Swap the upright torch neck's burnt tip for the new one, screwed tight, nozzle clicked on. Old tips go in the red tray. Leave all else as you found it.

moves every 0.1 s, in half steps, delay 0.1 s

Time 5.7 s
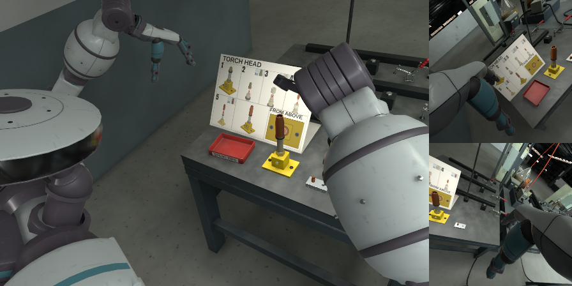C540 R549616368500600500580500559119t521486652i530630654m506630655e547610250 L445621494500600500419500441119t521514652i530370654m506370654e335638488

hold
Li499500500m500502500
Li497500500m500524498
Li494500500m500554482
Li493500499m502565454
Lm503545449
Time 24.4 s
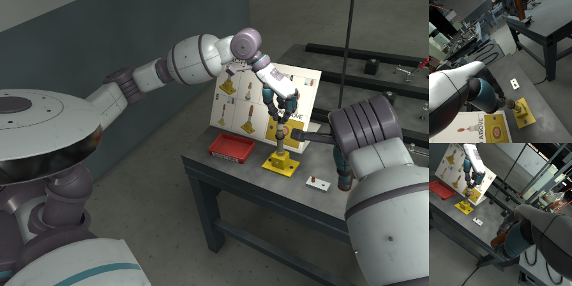C540 R550636372500600500546500589019t522538653i530581655m506575654e544620241 L527656458499600500409499542000t520454652i525430655m509446586e396629493

L497498500501410499500e482494505
L499500499501408499500m500500496
L497500497503404500500
L497498497503400500500
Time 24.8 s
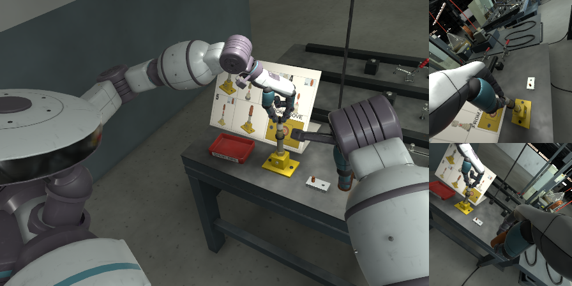C540 R550636372500600500546500589019t522538653i530581655m506575654e544620241 L527656458500600499402500481000t520454652i524430655m509446581e396628493

L499500496503398500500m500498498e568486485
L499500496503396500500
L499500496501400501500e591482472
L501500496503410503500t503490497i502511496e584458473
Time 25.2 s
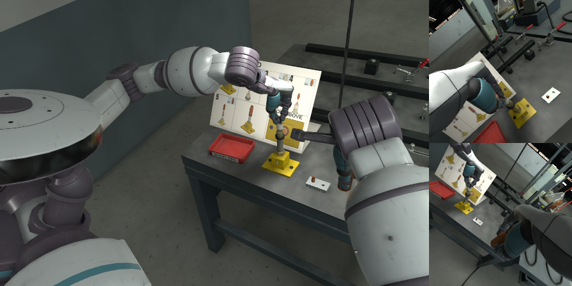C540 R550636372500600500546500589019t522538653i530581655m506575654e544620241 L526656457501600499438500422000t520454652i524430655m509444579e410626490

L501498496503430503500t501498499i501503499m500501500e566446478
L500498497503456503500t500501500i500499500
Rt500512496 L500500497503496503500
L500500500501536501500t500501500i499500500
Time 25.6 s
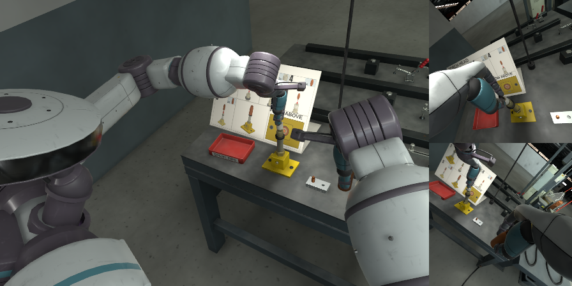C540 R550636371500600500546500589019t522538653i530581655m506575654e544620241 L526656457501600500475500403000t520455652i524428655m509445579e419620487

L499500501500578500500i500500499e426494528
L497500503500604500500t501504500i500498499
L497498503500612500500i500497499
L499498504499608499500e410514524
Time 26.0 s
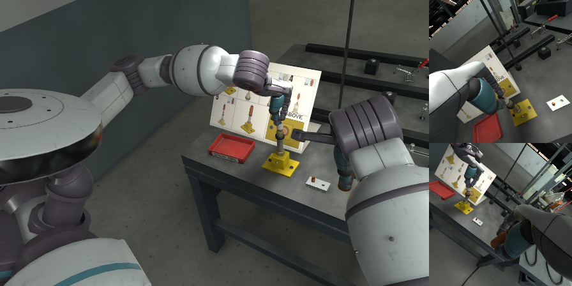C540 R550635372500600500546500589019t520539653i530581655m506575655e544620241 L526656457499600501428500431002t520458652i524426654m509445579e404620492

L501498504497600497500t499500500
L500500503497594497500t500501501i499499501m500499504
Rt502511497m501498499 L501500501496590499500m500501505e470516505
L501500501496588499500m500501510
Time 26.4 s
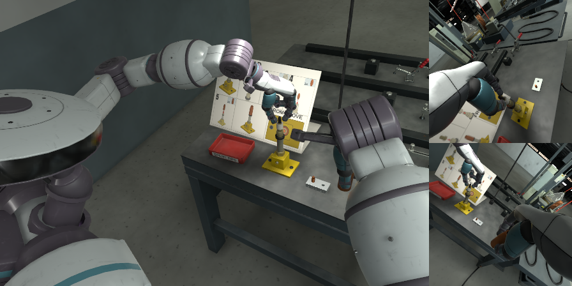C540 R550636372500600500546500589019t520538653i530581655m506575655e544620241 L526656457499600502400499492005t520459653i523423655m509445581e394622494

L503500503496586499500t501501500m499500506
L501502501496588499500t501497500i501504500m499500508
L501500501497590500500t501495500i501506500
L503502500497590500500i501506500
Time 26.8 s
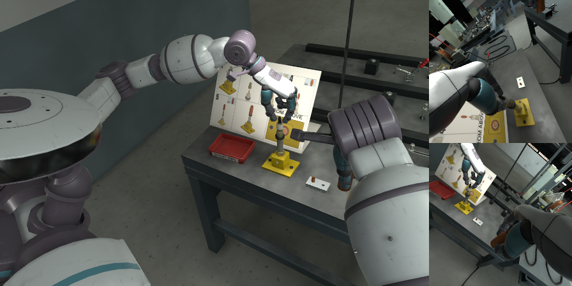C540 R550636372500600500546500589020t521538653i530581655m506575654e544620241 L527656458500600501413500550003t521459653i524425655m508446591e398627493

L503500500497576500500t500495500i500501500
L501500499499558501500t500496500
L500500500500536503500t500495498i501507498m500500499
Rt503512497 L501500499500520503500t501489496i502516495m500500497
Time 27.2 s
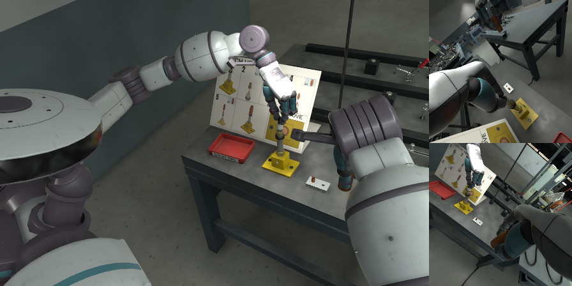C540 R550636372500600500546500589020t521538653i530581655m506575654e544620241 L527656458501600500446500584000t522455654i524427656m508446593e408630490

L501500499500492503500t502483493i504521492m501501496
L500500500500464500500m501500496
L496498501500438500500t502481493i503518493m500500496e440466522
L496498501500422500500m500500496e430452524
